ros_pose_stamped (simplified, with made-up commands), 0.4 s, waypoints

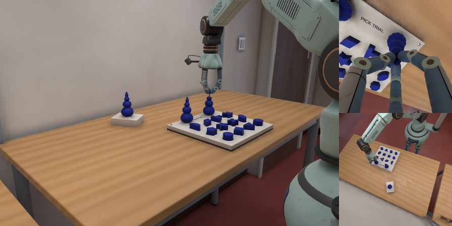R 547 -301 127, 0 0 -100, 5 -100 0, 7, tips 0 -9 146, 12 7 146, -10 7 146. Base. Camera -130 612 365, 67 -68 -29, -71 -70 0
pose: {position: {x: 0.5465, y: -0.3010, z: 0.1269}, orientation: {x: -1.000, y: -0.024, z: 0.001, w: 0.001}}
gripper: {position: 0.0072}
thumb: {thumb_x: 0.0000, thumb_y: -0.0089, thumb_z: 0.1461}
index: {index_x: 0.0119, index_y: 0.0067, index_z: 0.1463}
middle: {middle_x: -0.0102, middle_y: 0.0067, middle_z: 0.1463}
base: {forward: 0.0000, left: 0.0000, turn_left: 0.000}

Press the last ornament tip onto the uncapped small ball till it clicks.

pose: {position: {x: 0.5460, y: -0.3009, z: 0.1168}, orientation: {x: -1.000, y: -0.024, z: 0.001, w: 0.001}}
gripper: {position: 0.0000}
thumb: {thumb_x: 0.0000, thumb_y: 0.0006, thumb_z: 0.1409}
index: {index_x: -0.0018, index_y: -0.0007, index_z: 0.1384}
middle: {middle_x: 0.0044, middle_y: 0.0009, middle_z: 0.1383}
base: {forward: 0.0002, left: 0.0000, turn_left: 0.000}
